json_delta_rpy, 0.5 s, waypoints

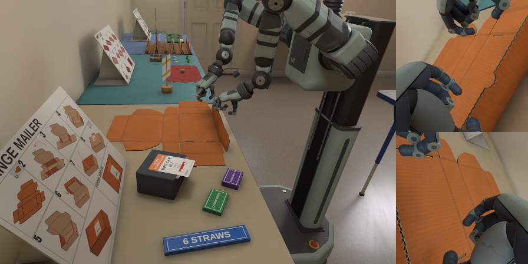R 461 -76 888, 0 0 -100, 86 52 0, 24, tips 13 14 90, 13 64 91, 5 37 62, -8 34 55. L 405 37 885, 14 -7 -99, -93 32 -16, 22, tips 13 -15 91, 14 -62 92, 6 -37 62, -9 -34 55. Base. Camera 608 929 1318, -10 -86 -50, -99 10 4

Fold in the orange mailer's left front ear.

{"right": {"position": {"x": 15.3, "y": 4.2, "z": 1.0}, "rotation": {"roll": 0.5, "pitch": 0.0, "yaw": 8.2}, "grip": 0.45, "thumb": {"thumb_x": -0.1, "thumb_y": -9.4, "thumb_z": 5.5}, "index": {"index_x": -0.7, "index_y": 9.1, "index_z": 4.6}, "middle": {"middle_x": 0.0, "middle_y": -0.1, "middle_z": -0.7}, "ring": {"ring_x": 0.0, "ring_y": 0.1, "ring_z": -0.5}}, "left": {"position": {"x": -2.5, "y": 22.0, "z": -1.2}, "rotation": {"roll": -4.1, "pitch": -6.0, "yaw": -11.2}, "grip": 0.38, "thumb": {"thumb_x": -0.2, "thumb_y": 4.9, "thumb_z": 0.0}, "index": {"index_x": -1.0, "index_y": -7.0, "index_z": 0.0}, "middle": {"middle_x": 0.0, "middle_y": 0.0, "middle_z": 0.1}, "ring": {"ring_x": 0.0, "ring_y": -0.3, "ring_z": -0.2}}}
